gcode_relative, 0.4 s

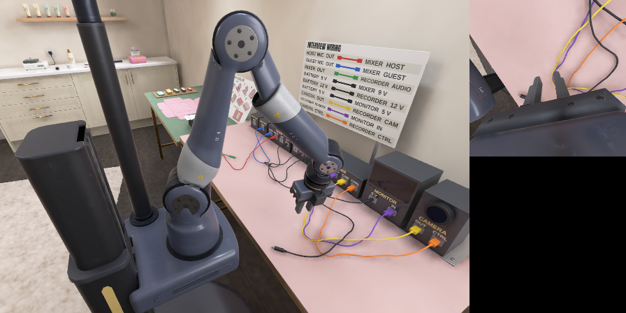R 391 -81 915, 5 24 -97, 98 -19 1, 27. Base. Camera -44 -482 1429, 38 77 -51, 89 -45 -1

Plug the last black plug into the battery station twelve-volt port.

G91 G1 X-50.5 Y-19.4 Z-14.1 A5.0 B-0.6 C26.9 S26.6
